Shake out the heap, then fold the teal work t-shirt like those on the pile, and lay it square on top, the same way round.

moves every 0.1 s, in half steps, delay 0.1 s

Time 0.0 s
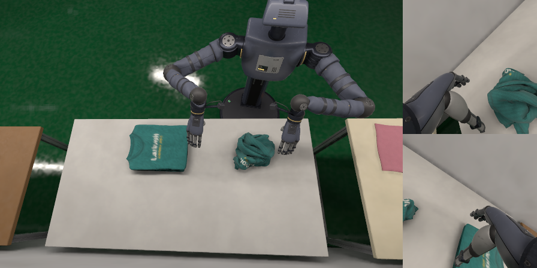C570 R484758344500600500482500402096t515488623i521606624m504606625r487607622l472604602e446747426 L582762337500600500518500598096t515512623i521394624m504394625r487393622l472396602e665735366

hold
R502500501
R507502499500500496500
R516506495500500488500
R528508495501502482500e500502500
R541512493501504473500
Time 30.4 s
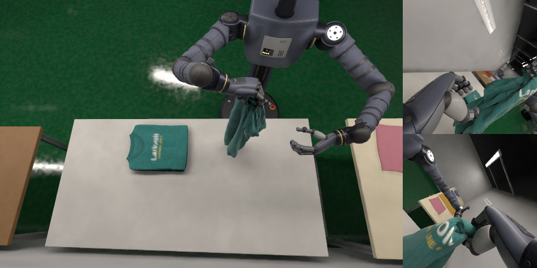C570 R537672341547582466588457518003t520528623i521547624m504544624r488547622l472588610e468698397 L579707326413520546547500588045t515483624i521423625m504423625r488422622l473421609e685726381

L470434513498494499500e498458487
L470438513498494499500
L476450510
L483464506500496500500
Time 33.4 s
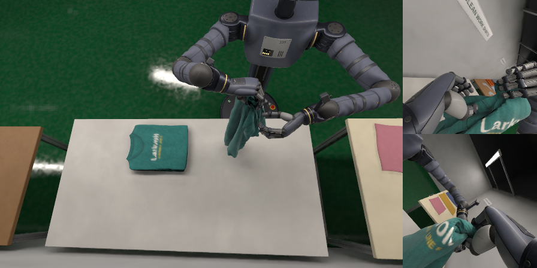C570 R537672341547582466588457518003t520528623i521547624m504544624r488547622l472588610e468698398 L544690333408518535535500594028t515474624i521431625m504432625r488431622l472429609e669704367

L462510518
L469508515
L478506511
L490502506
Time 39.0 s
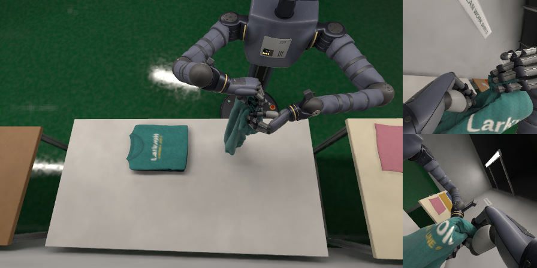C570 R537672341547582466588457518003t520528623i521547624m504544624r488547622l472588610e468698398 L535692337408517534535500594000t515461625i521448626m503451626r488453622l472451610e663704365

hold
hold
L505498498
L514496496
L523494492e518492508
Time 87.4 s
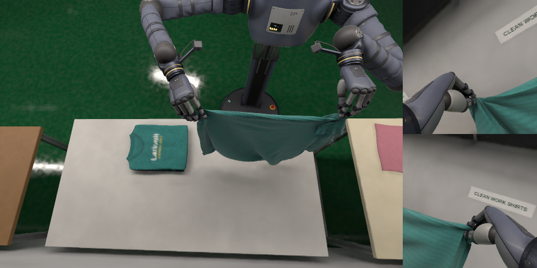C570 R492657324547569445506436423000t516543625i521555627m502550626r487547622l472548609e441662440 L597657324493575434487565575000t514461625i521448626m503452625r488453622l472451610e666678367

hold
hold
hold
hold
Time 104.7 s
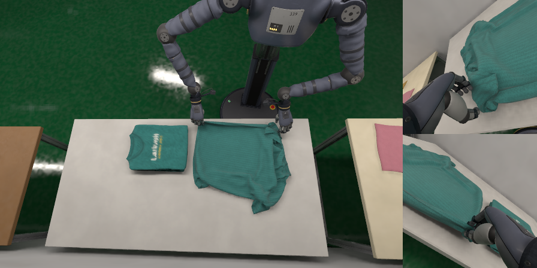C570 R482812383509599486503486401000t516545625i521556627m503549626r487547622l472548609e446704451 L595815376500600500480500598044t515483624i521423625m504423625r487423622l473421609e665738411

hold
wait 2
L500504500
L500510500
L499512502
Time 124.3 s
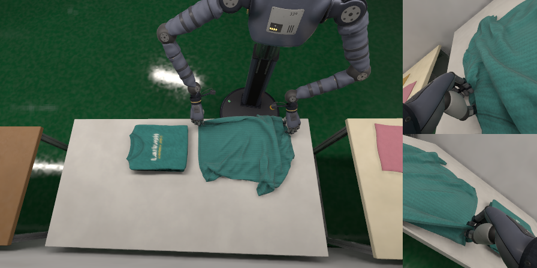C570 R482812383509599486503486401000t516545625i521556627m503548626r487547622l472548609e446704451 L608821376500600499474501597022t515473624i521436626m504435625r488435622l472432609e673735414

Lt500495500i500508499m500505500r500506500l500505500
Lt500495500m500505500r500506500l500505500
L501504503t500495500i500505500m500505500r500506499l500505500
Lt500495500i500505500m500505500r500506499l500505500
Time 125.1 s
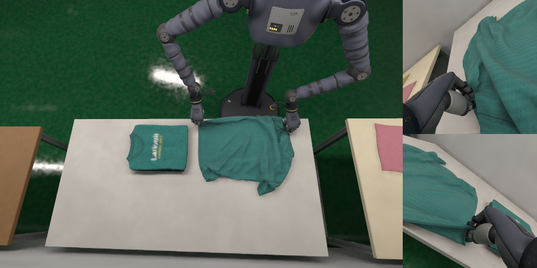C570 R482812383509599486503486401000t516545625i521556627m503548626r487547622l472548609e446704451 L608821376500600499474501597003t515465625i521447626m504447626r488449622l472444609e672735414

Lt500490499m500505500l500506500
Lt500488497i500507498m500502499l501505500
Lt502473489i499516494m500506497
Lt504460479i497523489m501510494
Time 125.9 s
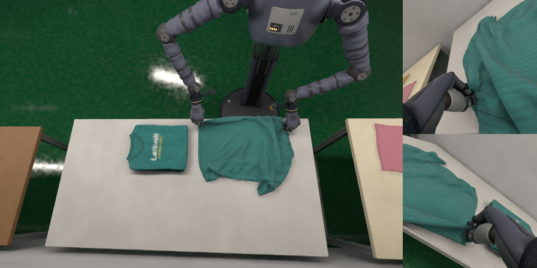C570 R482812383509599486503486401000t516545625i521556627m503548626r487547622l472548609e446704451 L608821376500600500475500597000t514459625i522449626m503451625r488453622l473451609e672735414

Li496525487m502510494
hold
hold
Lm499511494
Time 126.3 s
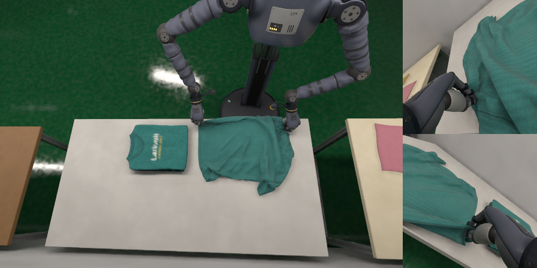C570 R482812384509599486503486401000t516545625i521556627m503548626r487547622l472548609e446704451 L608821376500600500475500597000t515459625i523449626m507450625r488453622l473451609e673735414

hold
hold
L503492499
L504478500
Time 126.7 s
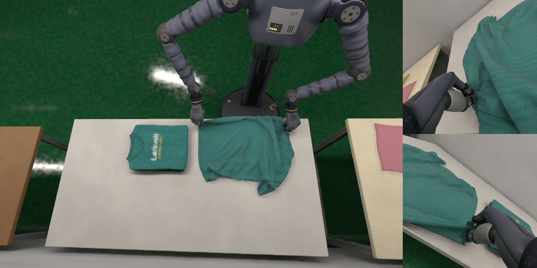C570 R482812383509599486503486401000t516545625i521556627m503548626r487547622l472548609e446704451 L608820376500600500475500597000t515459625i523448626m507450625r488453622l473451609e673735414

L508464498
L512454495
L517454494500506500500
L521458491501512498500
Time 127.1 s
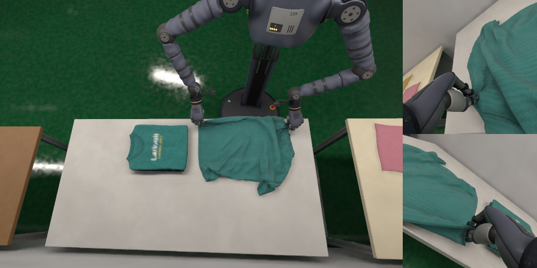C570 R482812383509599486503486401000t516545625i521556627m503548626r487547622l472548609e446704451 L611811375500600500476500597000t515459625i523448626m507450626r488453622l473451609e678731413

L529460484500514500500
L536464481500512500500e542456487
L542468478500512500500e542452487
L545472477500514500500
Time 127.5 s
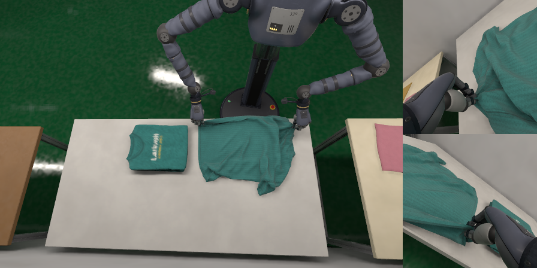C570 R482812383509599486503486401000t516545625i521556627m503548626r487547622l472548609e446705451 L618803371500600500486500599000t515459625i523448626m507450626r488453622l473451609e687722411

L540480481500512500500
L529486484500508500500
L517494491
hold
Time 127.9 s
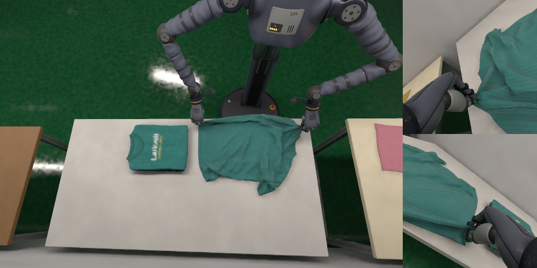C570 R482812383509599486503486401000t516545625i521556627m503548626r487547622l472548609e446704451 L625800368500600500492500600000t515459625i523448626m507450626r488453622l473451609e693715411

hold
hold
hold
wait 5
R498482492498500499500 L500486496498500499500
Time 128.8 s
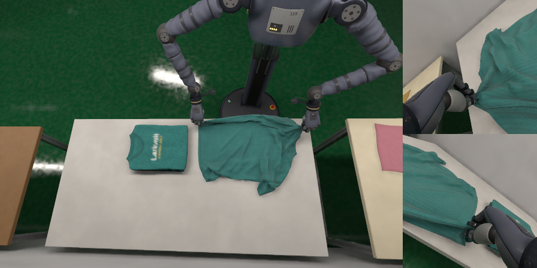C570 R482812383509599486503486401000t516545625i521556627m503548626r487547622l472548609e446704451 L625800368501600500492500600000t515459625i523448626m507450626r488453622l473451609e693715411

R497462480497500498500 L501468489494502499500
R496440470494500499500 L505448482491504500500
R496426463494500499500 L506436478488504500500
R496418459492500498500 L504432477488504500500
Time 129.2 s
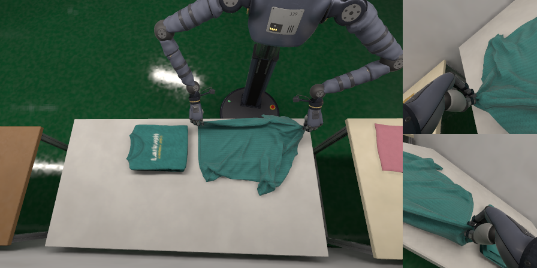C570 R482798376510598482503482402000t516545625i521556627m503548626r487547622l472548609e443698452 L626788364501600493495507600000t515459625i523448626m507450626r488453622l473451609e696711411

R494418458492498498500 L504430477488504500500e517466494
R493418459492498498500 L505430475488504500500e516464493
R496418459493500496500 L503430474488504500500e515466494
R496418459493500496500 L503428474488504500500
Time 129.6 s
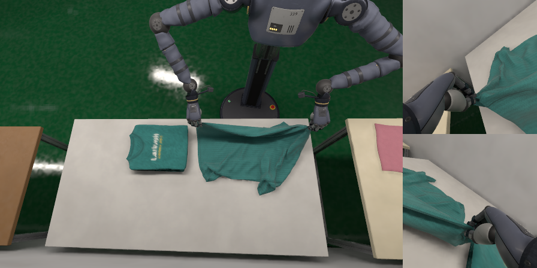C570 R481782368512597477503477403000t516545625i521556627m503548626r487547622l472548609e441689453 L626774359500599485497515599000t515459625i523448626m507450626r488453622l473451609e700703410

R496418459492500498500 L503430474488504500500
R497424461492498498500e493462501 L503434474489502499500
R498432467493498496500e495462493 L504440477489502499500
R496430466492500498500e495452484 L502438476488504500500
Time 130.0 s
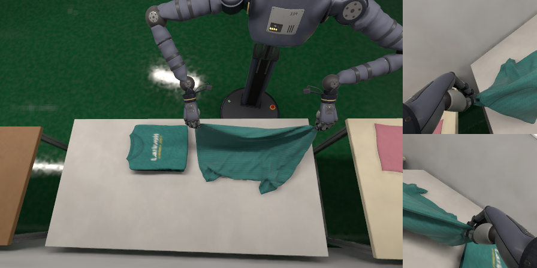C570 R480764358515595471503470405000t516545625i521556627m503548626r487547622l472548609e439680452 L627758352500597476500524597000t515459625i523448626m507450626r488453622l473451609e702697410

R496424463490500497500e496448482 L501432473487504502500
R497418460488500498500e497448485 L502426471487504502500
R497418460488500498500e500454488 L503426470487504502500e505480503
R498416458488500498500e501456489 L502426469486504504500e509466500
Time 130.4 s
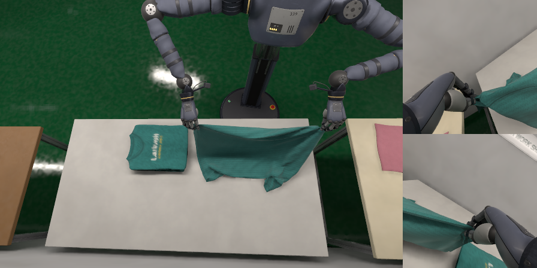C570 R479748351516592464502463407000t516545625i521556627m503548626r487547622l472548609e439669449 L627744346499595468502532595000t515459625i523448626m507450626r488453622l473451609e705691410

R498416458488500498500e503456490 L502426469486504504500e509462500
R498416458488500498500e504456489 L501424466486504504500
R499418461487500499500e505460491 L500428468486504504500
R500418459487500499500e506460490 L501424466486504504500
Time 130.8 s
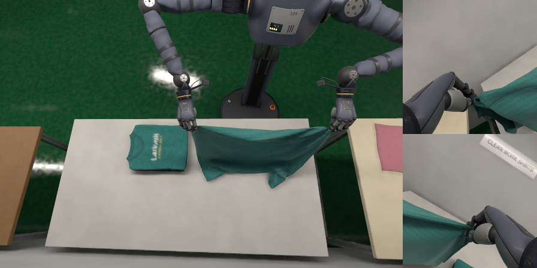C570 R479730341517588455502455411000t516545625i521556627m503548626r487547622l472548609e439660447 L627728339495591459504541591000t515459625i523448626m507450626r488453622l473451609e706684410

R500418459488500498500e508464486 L502422464486504504500
R500418459488500498500e508462491 L500422463486504504500
R500418459488500498500 L500424463487504502500
R500418459488500498500 L500424463486504504500
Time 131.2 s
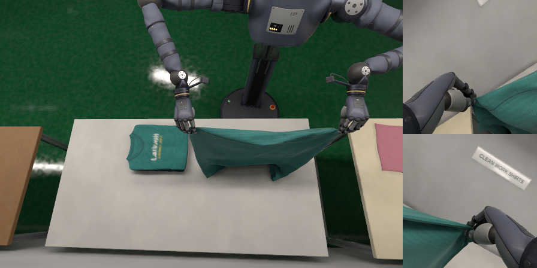C570 R479710330519582447501446416000t516545625i521556627m503548626r487547622l472548609e441652444 L627709329491586449506551586000t515459625i523448626m507450626r488453622l473451609e707680410

R502418460488500498500 L500422463486504504500
R501418462487500499500 L500422463486504504500
R499418461485500498500 L500422463486504504500
R498418458486502497500 L501422462486504504500
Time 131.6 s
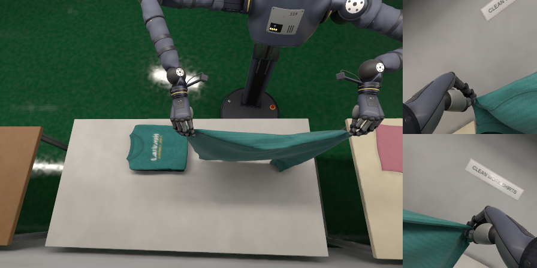C570 R479694322520577440500438421000t516545625i521556627m503548626r487547622l472548609e443646441 L627694322487581443506558581000t515459625i523448626m507450626r488453622l473451609e706679408

R500420459488502498500 L501422462486504504500
R500418459487502499500 L501422462486504504500
R500418459486502501500 L502420460485504506500
R500418459486502501500e520468477 L502418460485504506500
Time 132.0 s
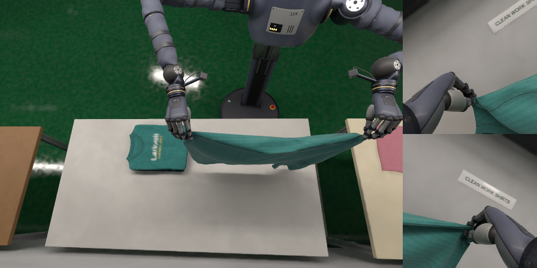C570 R480676313520571432499431428000t516545625i521556627m503548626r487547622l472548609e447640437 L627676312483574435507566574000t515459625i523448626m507450626r488453622l473451609e704678403

R499418461486502501500e523464476 L502420460485504506500
R499420461487504499500 L500418459485504506500
R500420459487504499500 L501418457488504505500
R500428463488502500500 L501428462488504505500e479490468
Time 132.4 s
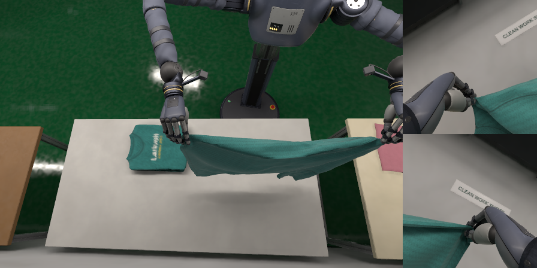C570 R479658303518564425497424435000t516545625i521556627m503548626r487547622l472548609e452634431 L627658303478567429507573568000t515459625i523448626m507450626r488453622l473451609e700678396

R500446472490502501500 L501444470491502504500e488486480
R500466484493502501500 L500464484494502503500e490494485
R498484495 L500484496e493502492
Le500502500
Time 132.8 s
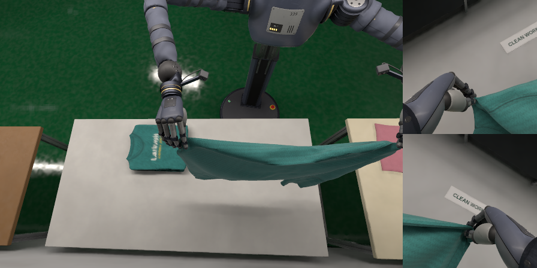C570 R479650299517560422497421439000t516545625i521556627m503548626r487547622l472548609e454632428 L627650298475563427506576564000t515459625i523448626m507450626r488453622l473451609e698676393

R501498503
hold
hold
hold
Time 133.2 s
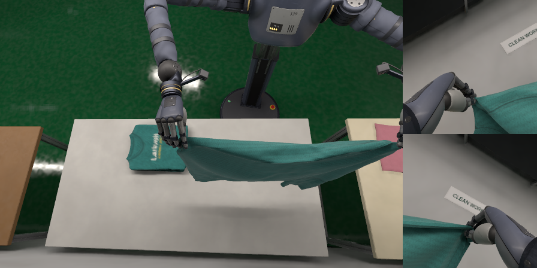C570 R479650299517560422497421439000t516545625i521556627m503548626r487547622l472548609e454632428 L627650298476563426506577564000t515459625i523448626m507450626r488453622l473451609e698676393

hold
hold
hold
hold
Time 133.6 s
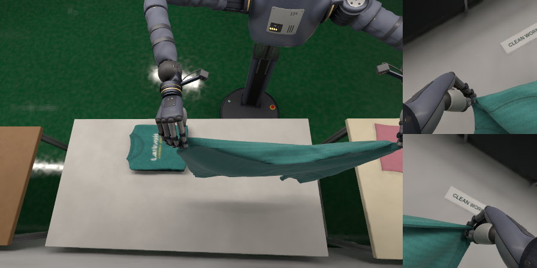C570 R479650299517560422497421439000t516545625i521556627m503548626r487547622l472548609e454632428 L627650298476563426506577564000t515459625i523448626m507450626r488453622l473451609e698676393

hold
hold
hold
hold
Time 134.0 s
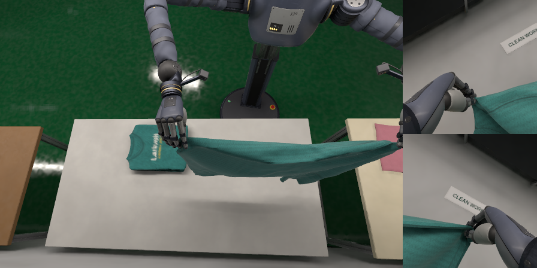C570 R479650299517560422497421439000t516545625i521556627m503548626r487547622l472548609e454632428 L627650298476563427506577564000t515459625i523448626m507450626r488453622l473451609e698676393

hold
hold
hold
hold
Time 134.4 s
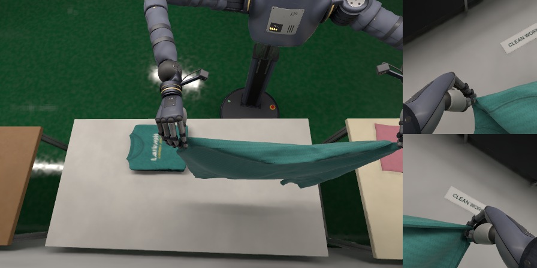C570 R479650299517560422497421439000t516545625i521556627m503548626r487547622l472548609e454632428 L627650298476563426506577564000t515459625i523448626m507450626r488453622l473451609e698676393

hold
hold
hold
hold
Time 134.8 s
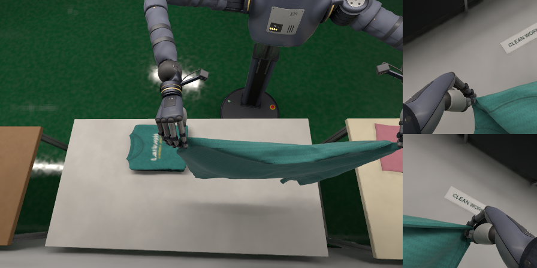C570 R479650299517560422497421439000t516545625i521556627m503548626r487547622l472548609e454632428 L627650298476563426506577564000t515459625i523448626m507450626r488453622l473451609e698676393

hold
hold
hold
hold
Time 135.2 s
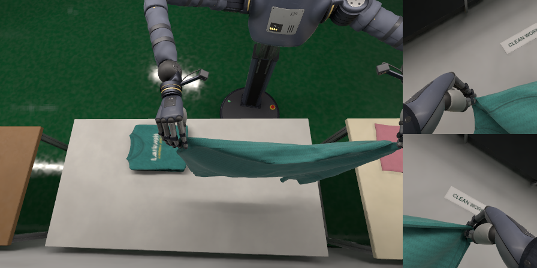C570 R479650299517560422497421439000t516545625i521556627m503548626r487547622l472548609e454632428 L627650298476563426506577564000t515459625i523448626m507450626r488453622l473451609e698676393

hold
hold
hold
hold
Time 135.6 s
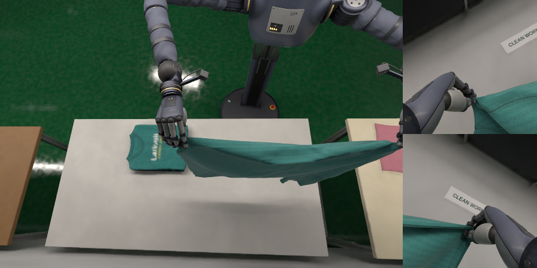C570 R479650299517560422497421439000t516545625i521556627m503548626r487547622l472548609e454632428 L627650298476563426506577564000t515459625i523448626m507450626r488453622l473451609e698676393

hold
hold
hold
R497502480501498498500e506508481 L502510480
R496506459501496498500e511520460 L502522460498500499500
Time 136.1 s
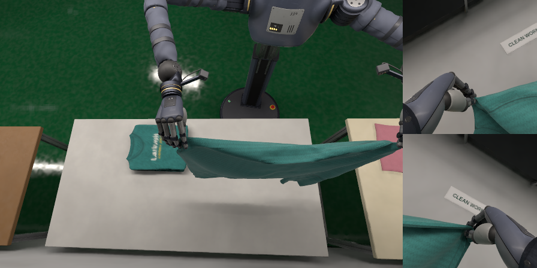C570 R479650298518560422497421438000t516545625i521556627m503548626r487547622l472548609e454633427 L627650297475563426506577564000t515459625i523448626m507450626r488453622l473451609e697676392

R495508447501496498500 L500530447
R496508445501496498500 L501528445
R494508449501496498500 L501526450497500501500
R494506453501496498500 L502524455
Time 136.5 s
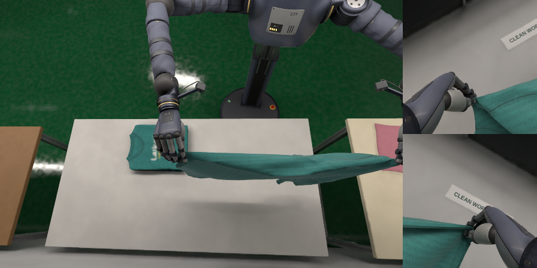C570 R479652286521561424498422437000t516545625i521556627m503548626r487547622l472548609e456642416 L628657285476563426506577563000t515459625i523448626m507450626r488453622l473451609e694680388

R495504456 L502524455497498501500
R493504455500498500500 L503524454
R495506451501496498500 L504526452
R494508449 L502528451498500499500
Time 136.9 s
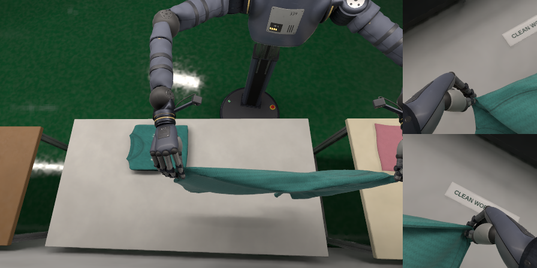C570 R477653274524562425500423436000t516545625i521556627m503548626r487547622l472548609e462653405 L628663274476562425506578562000t515459625i523448626m507450626r488453622l473451609e689683384

R494506449501498498500 L500528452
R495506456501498498500 L502524455497500501500e479504481
R498504476 L503512474
hold
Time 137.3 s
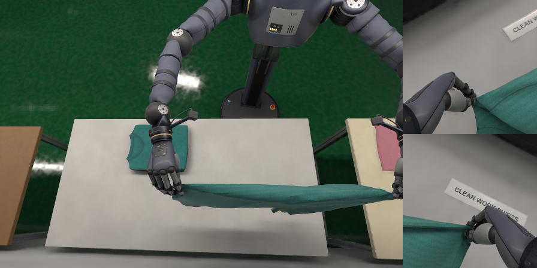C570 R477655266526563426500424435000t516545625i521556627m503548626r487547622l472548609e473659394 L628668265476561425506579562000t515459625i523448626m507450626r488453622l473451609e685684380

hold
R497496505
hold
hold
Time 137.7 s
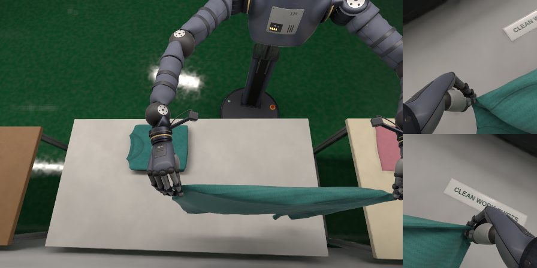C570 R477655267525562426500423436000t516545625i521556627m503548626r487547622l472548609e473659394 L628667266476561424506579561000t515459625i523448626m507450626r488453622l473451609e685684380

hold
hold
hold
L501496503
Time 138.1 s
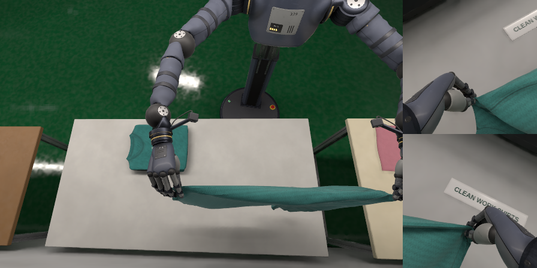C570 R477655266525562426500424435000t516545625i521556627m503548626r487547622l472548609e473659394 L628667266476561424506579561000t515459625i523448626m507450626r488453622l473451609e685684380

L501496503
hold
hold
hold
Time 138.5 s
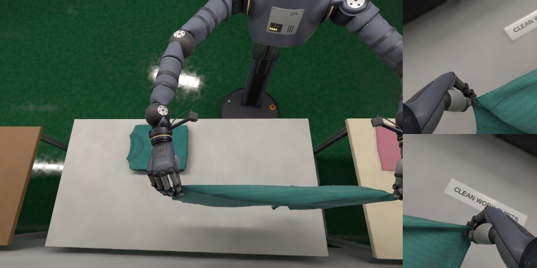C570 R477655266525562426500424436000t516545625i521556627m503548626r487547622l472548609e473659394 L628667266476561424506579561000t515459625i523448626m507450626r488453622l473451609e685684380

hold
R500518512501498498500 L501516510
R500538521503498499500 L500538521503500499500
R498560531504500500500 L498560531506498497500
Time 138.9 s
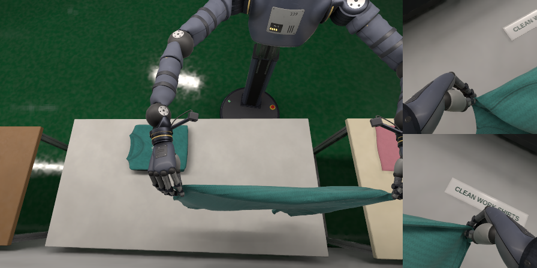C570 R477660269526563427500424434000t516545625i521556627m503548626r487547622l472548609e469661396 L629673269476562425506578563000t515459625i523448626m507450626r488453622l473451609e686686382

R499574538507500499500 L497574537508498498500
R499584543507500499500 L499580543508498498500
R501580547507500499500 L500578546508498498500
R502578549509500500500 L501574547511498497500
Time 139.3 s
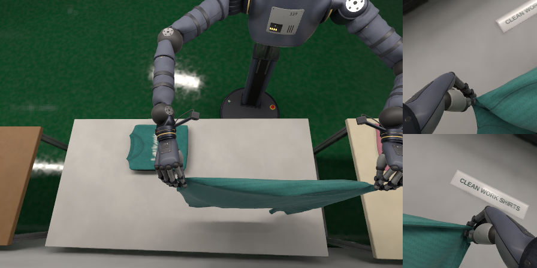C570 R477677277526567430499428431000t516545625i521556627m503548626r487547622l472548609e459665406 L628688277479566428506574567000t515459625i523448626m507450626r488453622l473451609e690694389

R501574551509498500500 L501570547511500497500e523512533
R502574554509498500500 L500566548509500496500e524504532
R501574556511500501500 L499564550511500497500
R500570557512500502500 L500562553511500497500
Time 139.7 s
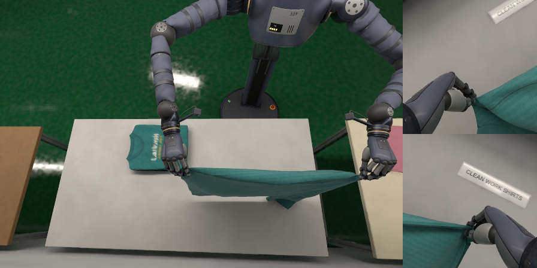C570 R477694289525572435500433426000t516545625i521556627m503548626r487547622l472548609e451666416 L628703287480572434507569572000t515459625i523448626m507450626r488453622l473451609e695696396

R501568560512500502500 L500560553511500497500
R501568563512498502500 L502558554511500497500
R500566564512498502500 L501558556511500497500
R499566566512500502500 L500556557511500497500
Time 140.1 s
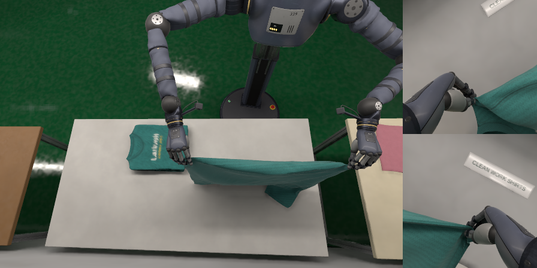C570 R477711304524578443502441420000t516545624i521556627m503548626r487547622l472548609e447663424 L629718301482578440509562578000t515459625i523448626m507450626r488453622l473451609e699697403

R501566567511500501500 L500556557511500497500
R501566567511500501500 L500556557511502497500
R501564567512498502500e485508535 L501556560511502497500
R501562567512498502500e487510532 L501554560511500497500t506460477
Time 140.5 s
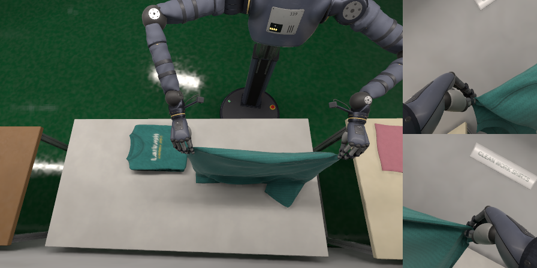C570 R477723317523582448502446416000t516545624i521556627m503548626r487547622l472548609e444663431 L629729313483582446510556582000t515459625i523448626m507450626r488453622l473451609e702696409

R500564569513500501500e488504534 L500556562512500495500
R499560566512500502500e490502531 L500556562512500495500
R501560567514500503500e491506529 L499556564513500493500
R502560570514500503500e492504526 L500554564513500493500
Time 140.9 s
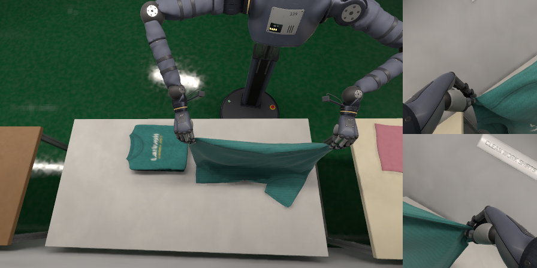C570 R477739335521588458503456410000t516545624i521557627m503548626r487547622l472548609e441664438 L628743328487588454513547587000t515459625i523448626m507450626r488453622l473451609e705696414

R501560572512498502500e493504524 L499554566513502493500
R501558572511498504500e492510530 L499554566515502494500
R501558572513500505500e491520536 L500554569515500494500
R501558572514500503500 L499554571512500495500
